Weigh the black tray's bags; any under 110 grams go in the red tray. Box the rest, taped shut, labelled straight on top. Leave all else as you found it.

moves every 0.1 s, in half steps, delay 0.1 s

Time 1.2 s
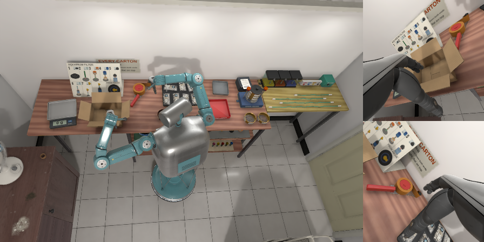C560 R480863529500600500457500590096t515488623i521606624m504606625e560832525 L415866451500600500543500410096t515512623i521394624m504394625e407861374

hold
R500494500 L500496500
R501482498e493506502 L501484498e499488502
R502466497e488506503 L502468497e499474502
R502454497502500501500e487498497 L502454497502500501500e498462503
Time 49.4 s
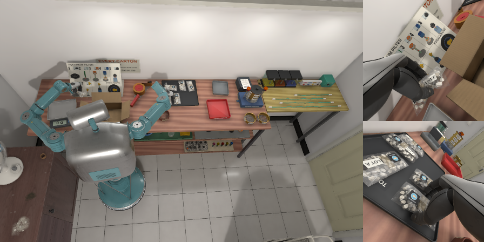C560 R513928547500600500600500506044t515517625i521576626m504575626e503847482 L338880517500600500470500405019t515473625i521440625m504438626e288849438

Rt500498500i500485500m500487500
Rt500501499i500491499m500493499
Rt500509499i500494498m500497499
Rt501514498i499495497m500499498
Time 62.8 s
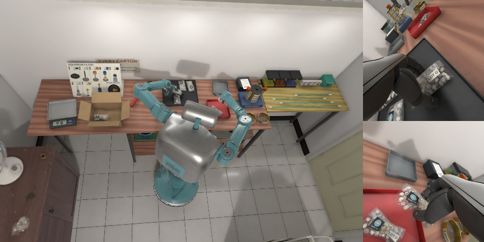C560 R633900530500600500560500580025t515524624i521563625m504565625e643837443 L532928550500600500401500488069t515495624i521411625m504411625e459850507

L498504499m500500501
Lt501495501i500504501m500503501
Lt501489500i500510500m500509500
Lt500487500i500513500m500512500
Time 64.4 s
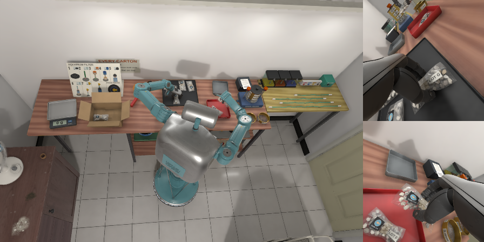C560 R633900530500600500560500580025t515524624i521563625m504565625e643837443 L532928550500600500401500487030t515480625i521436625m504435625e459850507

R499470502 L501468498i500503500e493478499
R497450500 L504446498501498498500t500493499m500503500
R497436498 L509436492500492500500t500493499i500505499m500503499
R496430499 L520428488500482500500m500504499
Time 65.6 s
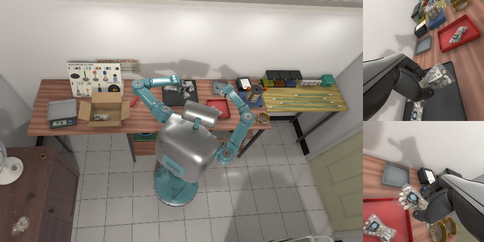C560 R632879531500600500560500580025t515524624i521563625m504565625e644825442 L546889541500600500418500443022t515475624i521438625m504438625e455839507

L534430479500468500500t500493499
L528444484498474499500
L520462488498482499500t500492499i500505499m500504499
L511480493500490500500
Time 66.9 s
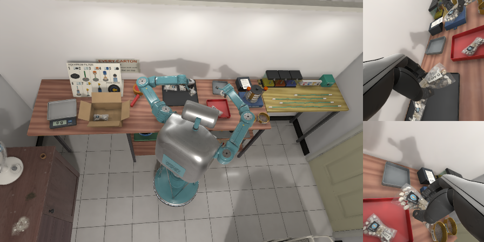C560 R632879531500600500560500580025t515524624i521563625m504565625e644825442 L553874536500600500433500425019t515474625i521440625m504440626e464839513

B487523537
B483531550
B479537560
B477541566
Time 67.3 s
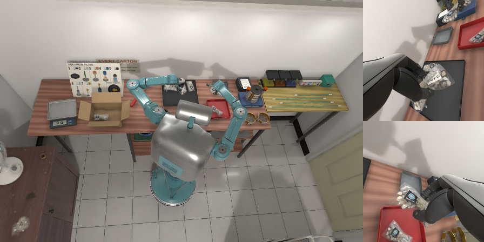C560 R608879540500600500551500586025t515524624i521563625m504565625e629825453 L529874537500600500442500419019t515474625i521440625m504440626e443839505

B475542568
B476541568
R500498497 B478538563
B481533555
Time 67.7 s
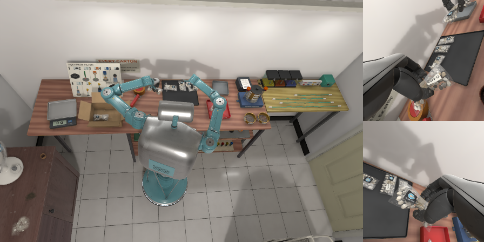C560 R556879551500600500532500595025t515524624i521563625m504565625e595825471 L479874532500600500460500408019t515474625i521440625m504440626e402839483

B485526544
B490518530
B495509515
B499505508
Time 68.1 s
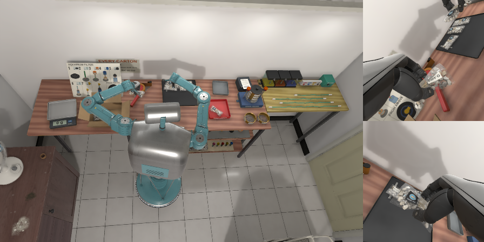C560 R520879552501600500518500598025t515524624i521563625m504565625e571825478 L447874522500600500473501404019t515474625i521440625m504440626e379839463

B500510515
B500520529
B499531544
B498539556
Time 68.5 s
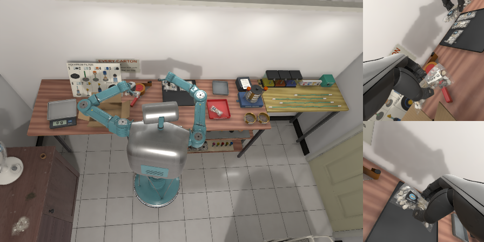C560 R509879554500600500513500599025t515524624i521563625m504565625e562825482 L438874520499600500478500402019t515474625i521440625m504440626e371839457

B497544564
B497547568
B497548569
B497546567
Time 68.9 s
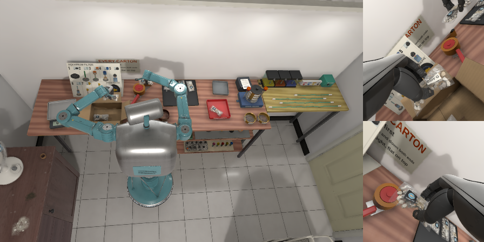C560 R460879554500600500494500600025t515524624i521563625m504565625e526825494 L396874507500600500498500400019t515474625i521440625m504440626e343839432

B497542561
B498535551
B498526539
B499517525
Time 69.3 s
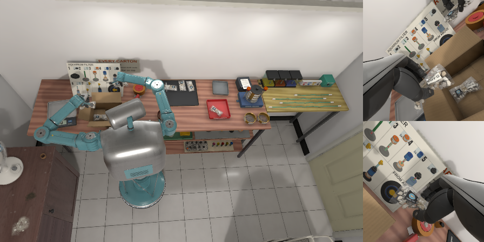C560 R411879544500600500475500597025t515524624i521563625m504565625e488825498 L358874486500600500517500401019t515474625i521440625m504440626e321839403

B500507511
B503505509
B506512519
B511522534
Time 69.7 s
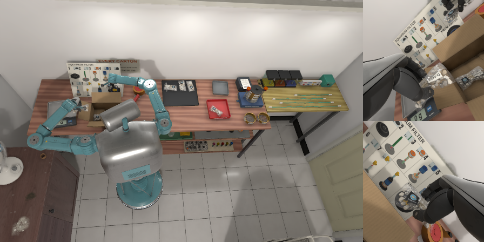C560 R400879540500600500470500595025t515524624i521563625m504565625e478825498 L349874479500600500522500402019t515474625i521440625m504440626e316839394

B515532548
B517539559
B518543566
B519545568
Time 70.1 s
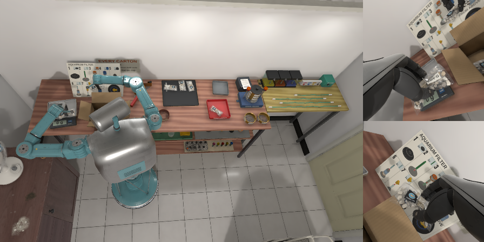C560 R365879532500600500456500590025t515524624i521563625m504565625e449825502 L324874465500600500535500407019t515474625i521440625m504440626e303839376

B519544567
B518541563
B516536556
B513529545
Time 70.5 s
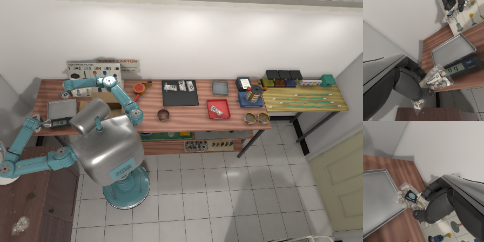C560 R322879515500600500441500580025t515524624i521563625m504565625e406825500 L294874441500600500552500415019t515474625i521440625m504440626e289839346

B509520532
B505510517
hold
hold
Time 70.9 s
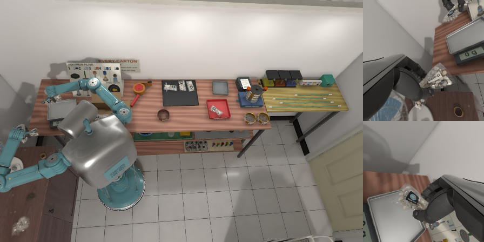C560 R295879498501600500431500572025t515524624i521563625m504565625e384825495 L276874421500600500563500422019t515474625i521440625m504440626e285839330

hold
hold
hold
hold
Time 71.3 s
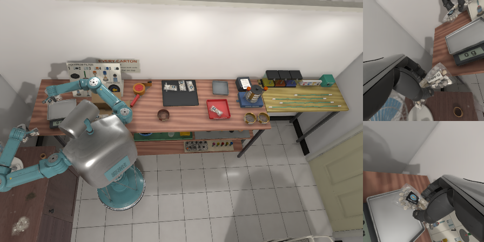C560 R296879498500600500431500572025t515524624i521563625m504565625e385825495 L277874422500600500562500422019t515474625i521440625m504440626e285839330

hold
hold
hold
R502518501 L488506509500494500500
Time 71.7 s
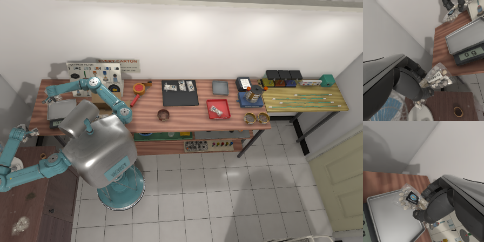C560 R296879498500600500431500572025t515524624i521563625m504565625e385825495 L277874422500600500563500422019t515474625i521440625m504440626e285839330

R503540502 L474516523500486500500
R505568504 L458528538500478500500
R505584504500502500500 L445536548500474500500
R506594505 L438540553500468500500
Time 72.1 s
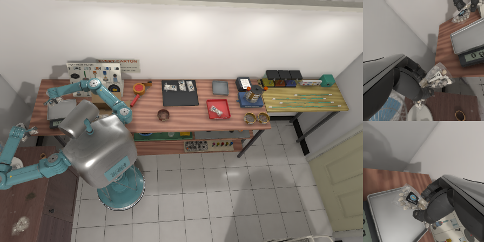C560 R296887499500600500431500572025t515524624i521563625m504565625e385830496 L272877426500600500569500428019t515474625i521440625m504440626e283842336

R505592504e496544495 L436540557500466500500
R503584502 L433542557502466501500
R502572501 L432542558500466503500
R503562500 L432544558500466503500e502516582
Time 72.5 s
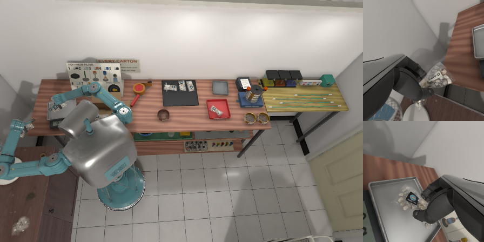C560 R297906499500600500431500573025t515524624i521563625m504565625e384839495 L258886437501600500584499446019t515474625i521440625m504440626e281847351

R502554501 L433542560502466501500
R500542500 L434538555502466501500
R500532500 L441536550502470501500
R500518500 L455528538500476503500
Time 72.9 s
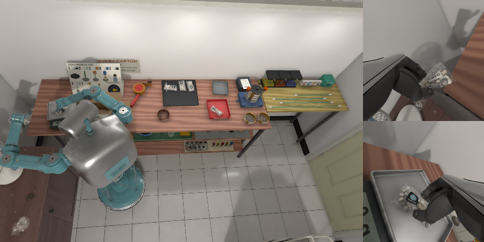C560 R297918499500600500431500573025t515524624i521563625m504565625e383847492 L244895449501600500595499469019t515474625i521440625m504440626e282851370

L469518527500484503500
Rt500501500i500502500m500503500 L485508513
Rt500492501i501513501m500512501
Rt500487500i500519500m500517500
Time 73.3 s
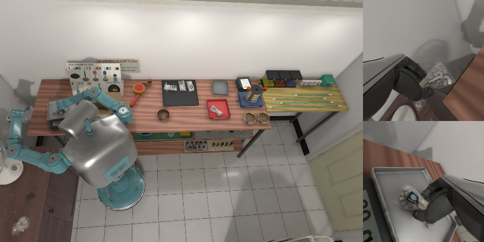C560 R297920500500600500431500573026t515524624i521564625m504566625e383848492 L237900456500600500598500481019t515474625i521441625m504440626e285852381

Rt500487500i500518500m500516500
Ri500510500m500509500 L499498502500498500500
Rt500496500m500503500
Rt500499500 L500498500
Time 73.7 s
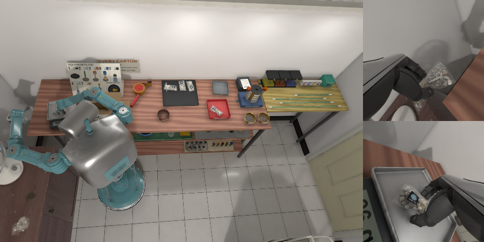C560 R297920499500600500431500573059t515510624i521584626m504584626e383848492 L237900456500600500598500481019t515474625i521441625m504440626e285852381

hold
Ri500499500
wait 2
R500502500t500506500i500496500m500494500
R500504500t500511500i500490500m500488500
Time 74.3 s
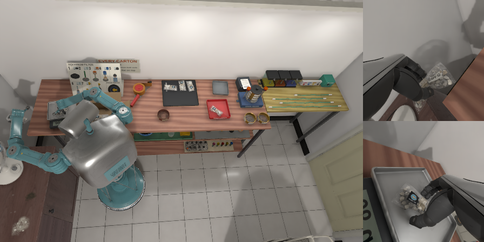C560 R297920500500600500431500573060t515509624i521584626m504584626e383848492 L237900456500600500598500482019t515474625i521441625m504440626e285852381

Rt500512500i500489500m500488500
R501500498t500511500i500488500m500487500 L502500501500502500500
R501480498t500510500i500487500m500487500 L514500511500504500500
R502456501t500510500i500486500m500487500 L532502525500506500500
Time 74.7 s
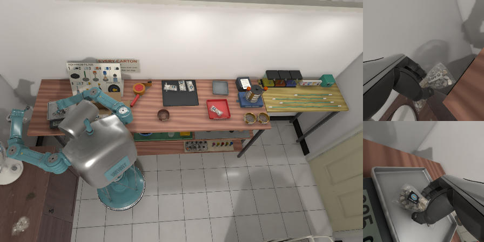C560 R297920499500600500431500573037t515520625i521573626m504571626e383848492 L237900456500600500598500481019t515474625i521441625m504440626e285852381

R509438507t500512499i500492499m500493499e512458524 L556502541500512500500
R523432516t500503499e521452534 L575504553500516500500
R547438534t500509498i500493498m500495498e546454551 L584504558500518500500
R567446547t501510497i500492498m500494498e566458562 L586504562500518500500
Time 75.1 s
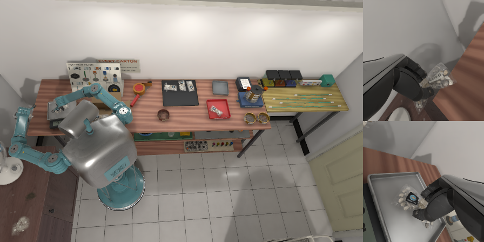C560 R299909501500600500431500573024t515525625i521564626m504564626e386841497 L247901463500600500596500473019t515474625i521440625m504440626e287853385

R581450555 L586504562500518500500e519502540
R583450557 L586504562500518500500e522500543
R583450557 L586502562501520498500e526502545
R583450557 L587506560500520497500e530506549
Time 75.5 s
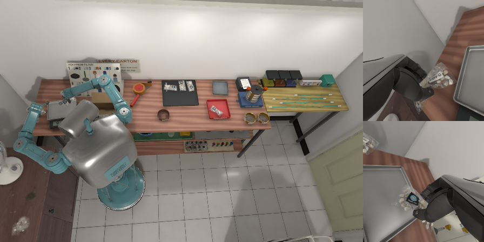C560 R315898512500600500431499573020t516526624i522561625m504561626e402832510 L266902477500600500592501461019t515474625i521441625m504440626e291854393

R583450557 L587506560500518500500e535504550
R581452555 L586504562500518500500e539502551
R579454554 L585504561500518500500e542502550
R575456550 L580512557500518500500e543502549
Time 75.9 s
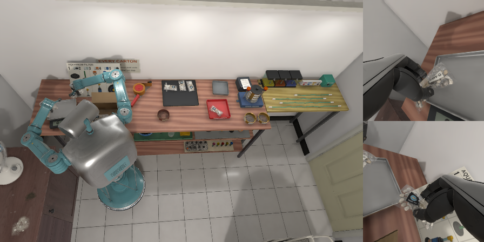C560 R333888524500600500431500573020t516526624i522561625m504561626e422826517 L284903490500600500586500448019t515474625i521440625m504440626e298855404

R561464539 L559530541500512500500
R540474526 L534548524501508498500
R519488515 L514558508
R505496504 L503556502
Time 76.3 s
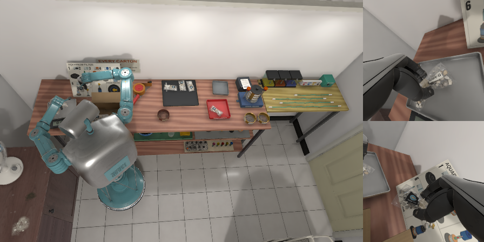C560 R346880533500600500431500573020t516526624i522561625m504561626e436823519 L297909499500600500580500440019t515474625i521440625m504440626e306857411

L498546499
L500534500
L500518500t500497499i500498500m500497500
L500506500t500508500i500485501m500485500
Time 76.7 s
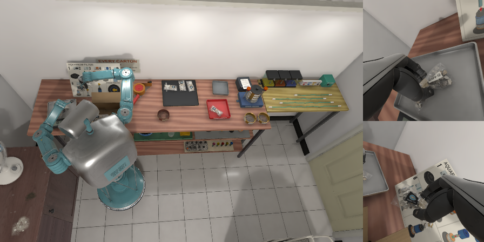C560 R346880533500600500431500573020t516526624i522561625m504561626e436823519 L297919499501600500580499440019t515474625i521440625m504440626e309862412

Lt500515500i500477500m501483500
Lt500514499i500479499m501481499
Lt500511499i500485498m501486499
Lt500504500i500495499m500493500
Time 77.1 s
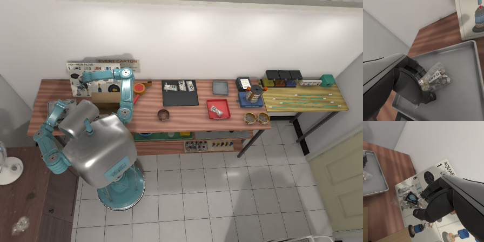C560 R346880533500600500431500573020t516526624i522561625m504561626e436823519 L297920500501600500580500440050t515487625i521420626m504423626e309862412

Li499500500
hold
Li500502501
hold
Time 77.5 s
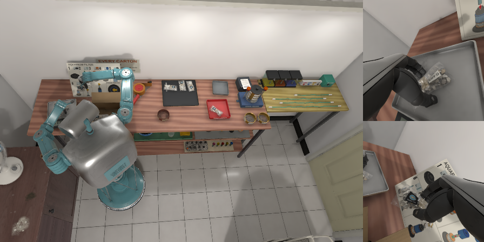C560 R346880533500600500431500573020t516526624i522561625m504561626e436823519 L297920499501600500580500440060t515491624i521415625m504416625e309862412

hold
L500486500t500505500i500495500m500495500
L500470500
L504458495
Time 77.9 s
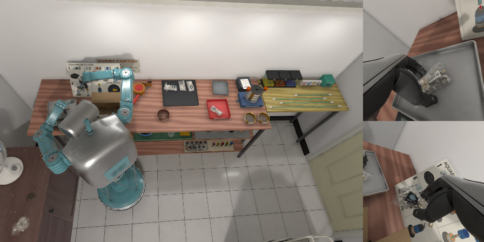C560 R346880533500600500431500573020t516526624i522561625m504561626e436823519 L297919500501600500580500440061t515492625i521415626m504415625e309862412

L513454490
L518466486
L519484485e488492493
L513496490
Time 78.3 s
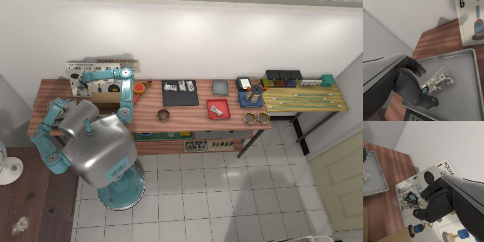C560 R346880533500600500431500573020t516526624i522561625m504561626e436823519 L300911498500600500580500440069t515495625i521411626m504411625e306860410

hold
hold
L500500500
hold
L495500504t500495500i500504500m500505500
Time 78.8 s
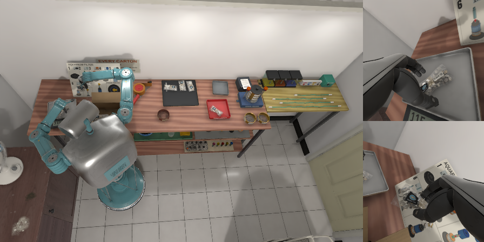C560 R346880533500600500431500573020t516526624i522561625m504561626e436823519 L301910496501600500580500440069t515495625i521411626m504411625e305859409

L483506512
L479514517
L485522513i500501500m500501500
L491528508t500494500i500503500m500502500
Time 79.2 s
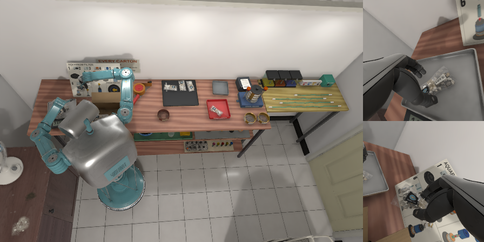C560 R346880533500600500431500573020t516526624i522561625m504561626e436823519 L298911498501600500580499440061t515491625i521415626m504416625e306859411

L495532504t500499500i500501500m500501500
L499532502t500496500i500503500m500502500
L501530498t500502500i500499500m500499500
L501522498
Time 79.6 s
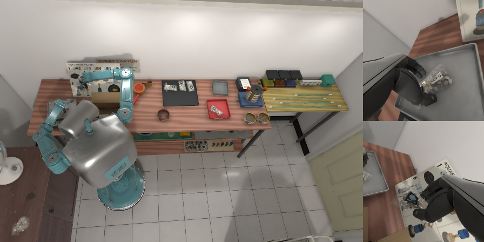C560 R346880533500600500431500573020t516526624i522561625m504561626e436823519 L297919500501600500580499440056t515488625i521417626m504417626e309861412

Li500499500
hold
hold
L500504500500500500500t500495500i500505500m500505500
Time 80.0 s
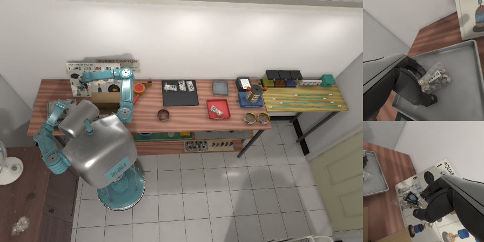C560 R346880533500600500431500573020t516526624i522561625m504561626e436823519 L297920499500600500580500440058t515490625i521416626m504417625e309862412

Lt500489500i500510500m500511500
Lt500488500i500511500m500512500
Lt500489500i500512500m500512500
Lt500489500i500513500m500512500
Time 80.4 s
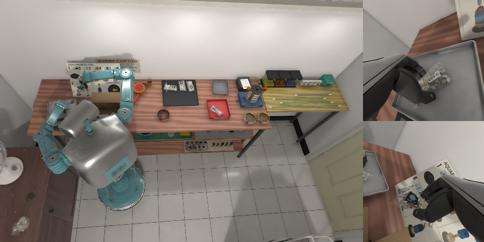C560 R346880533500600500431500573020t516526624i522561625m504561626e436823519 L297920500500600500580500440043t515483625i521424626m504426625e310862412

Lt500489500i500514500m500512500
Lt501487499i500507499m500506499
Lt501487499i500507499m500506499
Lt501492498i500506498m500503499
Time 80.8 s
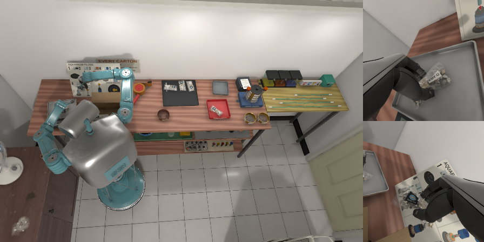C560 R346880533500600500431500573020t516526624i522561625m504561626e436823519 L297920500500600500580500440024t515476626i521437626m504437626e309862412

Lt501490497i500508498m500504499
Lt501490497i500508498m500504499
hold
Lm500504499
